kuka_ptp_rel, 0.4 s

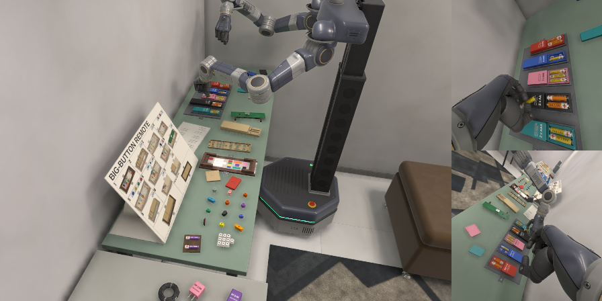R joints 25 74 -45 69 87 -102 -51, 532 -104 262, 0 0 -100, -1 100 0, 8, tips 17 31 107, 18 63 108, 6 44 74, -10 40 66, -21 39 60. L joints 36 68 -82 67 84 -60 -32, 586 130 67, -4 6 -100, -53 84 8, 0, tips 18 -35 106, 19 -56 108, 7 -45 64, -10 -42 57, -22 -41 52. Torso joints 576. Base. Camera 224 1564 915, 13 -76 -63, -98 -19 3

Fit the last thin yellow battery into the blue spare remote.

R: PTP_REL {A1 0.03, A2 -0.09, A3 -0.02, A4 0.07, A5 -0.04, A6 0.03, A7 -0.02}
R: GRIP(7.5)
L: PTP_REL {A1 -10.71, A2 0.57, A3 -0.39, A4 -2.01, A5 2.40, A6 -2.74, A7 -6.41}
